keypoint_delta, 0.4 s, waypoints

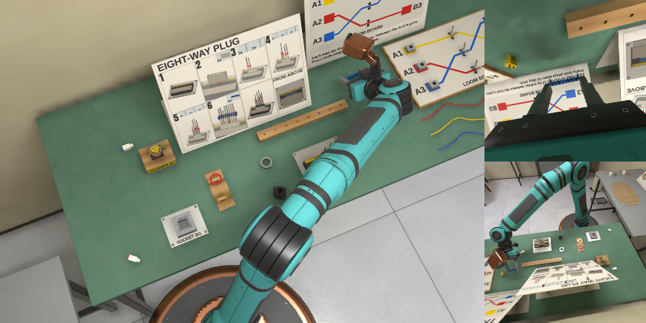R 324 1299 787, -30 66 69, -92 0 -40, 54. Camera 1392, 0 93 37, 100 0 0

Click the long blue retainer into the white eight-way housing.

R442418354494502495509501503
